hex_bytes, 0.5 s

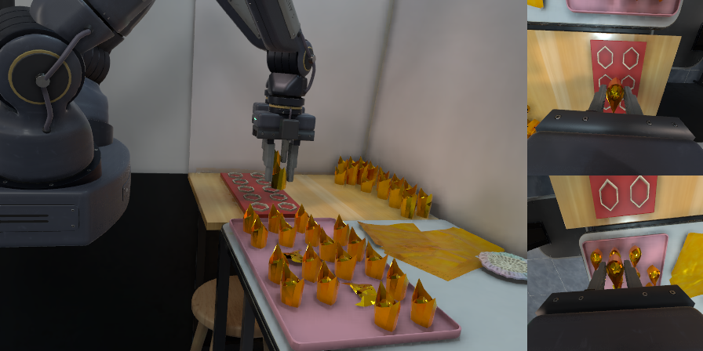R 47 208 873, 0 100 0, 97 1 24, 32. L 42 206 1043, 0 100 0, -98 0 -20, 31. Base. Camera 322, 2 24 97, 100 -8 0

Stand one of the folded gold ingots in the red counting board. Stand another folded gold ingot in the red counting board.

CF87F1808800800800B6B3DA71381480A803763B7C800800800
